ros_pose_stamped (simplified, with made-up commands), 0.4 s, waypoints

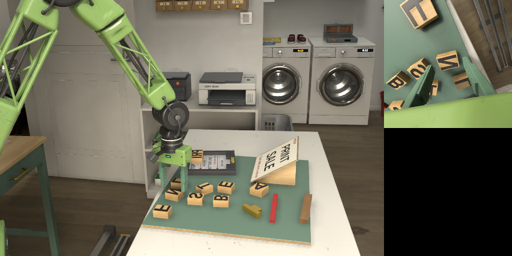R 684 31 47, 0 0 -100, -62 79 0, 62. Base. Camera 284 -1084 651, 37 87 -33, 92 -40 -3
pose: {position: {x: 0.6840, y: 0.0314, z: 0.0470}, orientation: {x: 0.326, y: -0.945, z: -0.002, w: 0.000}}
gripper: {position: 0.0620}
base: {forward: 0.0000, left: 0.0000, turn_left: 0.000}

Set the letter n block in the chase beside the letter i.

pose: {position: {x: 0.6838, y: 0.0315, z: 0.0369}, orientation: {x: 0.326, y: -0.945, z: 0.004, w: 0.002}}
